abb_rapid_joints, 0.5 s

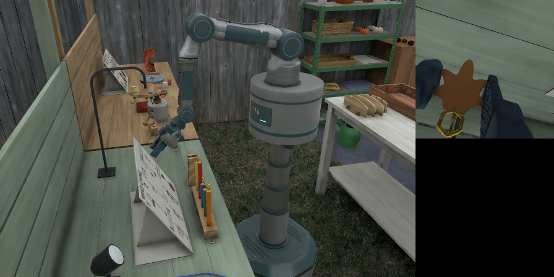R joints 18 71 104 5 -34 0, 624 -202 885, 59 -24 -77, 38 93 0, 50. Torso joints 426. Base. Camera 1190 1118 1676, -49 -75 -45, -83 56 -2
MoveAbsJ [17.9,70.7,104.0,4.8,-34.4,-0.5], vmax, fine, tool0;
g_MoveTo 50.4;
Set_torso [426.4];
Set_base [0.0,0.0,0.0];

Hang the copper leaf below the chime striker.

MoveAbsJ [17.9,73.4,99.4,4.9,-32.5,-0.7], vmax, fine, tool0;
g_MoveTo 44.5;
Set_base [0.1,-0.3,0.0];
